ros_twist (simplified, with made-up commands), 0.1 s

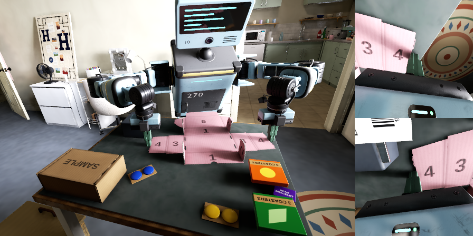R 491 -320 21, 1 -1 -100, 12 99 -1, 0. L 551 170 21, 0 1 -100, 12 99 1, 0. Base. Camera 1116 -242 419, -90 7 -43, 10 99 -6

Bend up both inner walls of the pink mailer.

right_twist: {linear: {x: 0.003, y: 0.020, z: 0.055}, angular: {x: 0.00, y: 0.00, z: 0.00}}
right_gripper: {position: 0.000}
left_twist: {linear: {x: -0.002, y: -0.022, z: 0.052}, angular: {x: 0.00, y: 0.00, z: 0.00}}
left_gripper: {position: 0.000}
cmd_vel: {linear: {x: 0.000, y: 0.000}, angular: {z: 0.00}}
